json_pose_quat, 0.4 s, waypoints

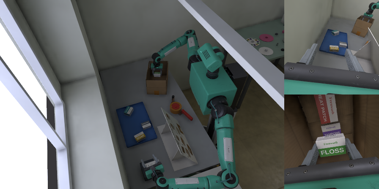R 321 -546 150, 0 1 -100, 95 -31 0, 64. L 599 384 331, 21 -94 -26, -98 -21 -1, 70. Base. Camera 641 981 1635, -6 -66 -75, -98 19 -8
{"right": {"position": [0.321, -0.546, 0.150], "rotation": [0.003, -0.811, -0.585, -0.001], "gripper": 0.064}, "left": {"position": [0.599, 0.384, 0.331], "rotation": [0.379, 0.617, -0.500, 0.476], "gripper": 0.070}, "base": [0.000, 0.000, 0.000]}

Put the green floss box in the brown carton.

{"right": {"position": [0.321, -0.546, 0.072], "rotation": [0.002, -0.811, -0.585, -0.002], "gripper": 0.060}, "left": {"rotation": [0.379, 0.617, -0.499, 0.476]}}
